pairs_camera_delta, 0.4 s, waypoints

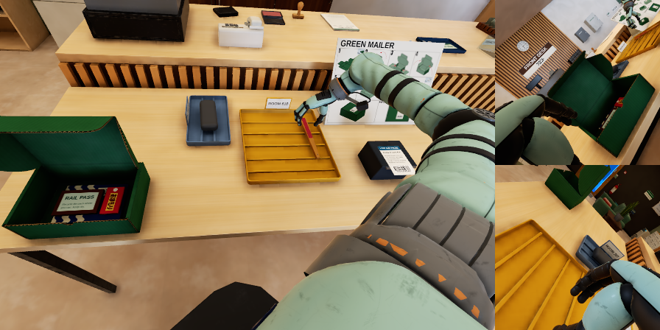R 192 -135 711, -10 61 79, -100 -7 -7, 39, tips 13 13 105, 18 65 105, 4 65 105. L -501 196 269, 2 26 96, -27 93 -25, 81, tips 13 10 103, 17 -89 104, 3 -89 105. Base. Head -41 46. Camera 1357, 8 -61 -79

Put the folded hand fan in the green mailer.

R: position x=+43 y=-5 z=+52 rotation rx=+0.6 ry=-4.0 rz=-6.0 grip=-1 thumb thumb_x=+0 thumb_y=+1 thumb_z=+0 index index_x=+0 index_y=+0 index_z=+0 | L: position x=+0 y=+0 z=+0 thumb thumb_x=+0 thumb_y=+0 thumb_z=+0 middle middle_x=+0 middle_y=+0 middle_z=+0 | base forward=+0 left=+0 turn_left=+0.0
